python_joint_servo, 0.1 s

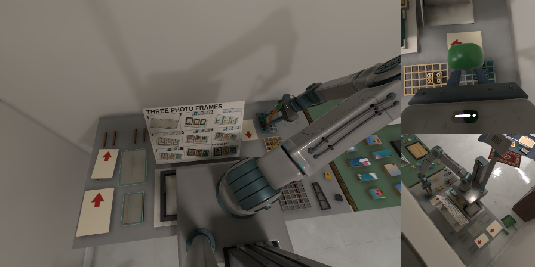R joints 69 55 28 103 0 48 -138, 410 -264 83, 5 52 -85, 100 0 6, 35. Torso joints 614. Base. Head -6 62. Camera -14 143 796, 47 -5 -88, -10 -99 0
arm.servo_j([1.209, 0.951, 0.492, 1.794, 0.003, 0.842, -2.417])
arm.gripper.move(0.035)
torso.move(0.614)
base.move(0.000, 0.000, 0.000)
head.move(-0.103, 1.084)

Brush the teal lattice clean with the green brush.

arm.servo_j([1.133, 0.997, 0.495, 1.683, 0.009, 0.884, -2.366])
arm.gripper.move(0.025)
